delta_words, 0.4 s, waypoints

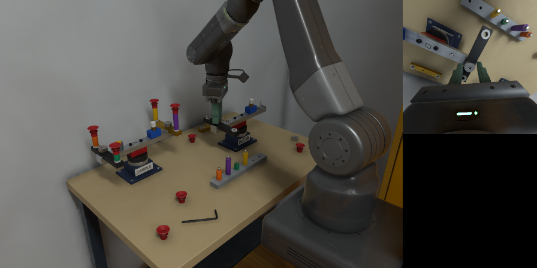R 43 443 1022, 0 100 0, -27 0 -96, 33. Base. Camera 1380, -1 44 90, 100 2 0

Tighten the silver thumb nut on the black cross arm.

R right 0 ccw 51 B500500500
